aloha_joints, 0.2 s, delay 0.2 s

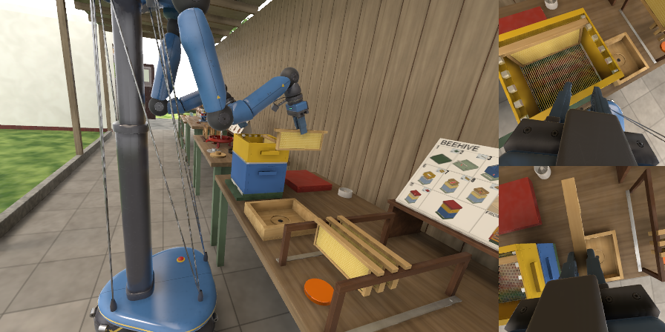R joints -5 12 116 -3 -104 5, 554 -189 1106, 41 -2 -91, -4 -100 1, 19. L joints 0 -21 137 24 -83 -33, 399 127 1078, 51 -40 -76, -61 -79 1, 36. Torso joints 828. Base. Camera -13 -1039 1227, 36 89 -29, 93 -35 9
[0.002, -0.368, 2.399, 0.412, -1.455, -0.581, 0.38, -0.081, 0.206, 2.025, -0.055, -1.814, 0.090, 0.20, 0.828, 0.000, 0.000, 0.000]

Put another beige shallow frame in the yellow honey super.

[0.003, -0.369, 2.399, 0.414, -1.455, -0.581, 0.38, -0.246, 0.303, 1.908, 0.105, -1.805, -0.212, 0.00, 0.828, 0.000, 0.000, 0.000]
